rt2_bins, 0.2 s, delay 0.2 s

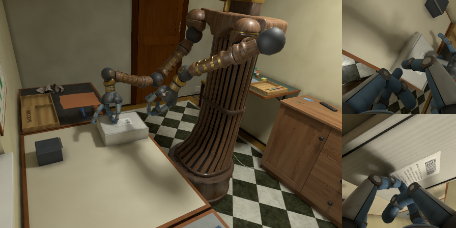R 797 25 851, 3 43 -90, -28 87 41, 0, tips 0 -8 173, -26 0 114, 0 10 179, -140 0 161. L 651 238 981, 51 -21 -84, 85 -6 53, 4, tips 0 22 177, -26 0 113, -1 -2 174, -139 0 161. Base. Camera 1174 1208 1568, -49 -74 -47, -86 51 9

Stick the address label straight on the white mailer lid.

0 128 128 129 128 128 128 255 128 125 129 128 128 128 128 128 128 128 128 128 128 129 128 128 128 128 250 128 128 128 128 128 128 128 128 128 128 128 128 128 128 128
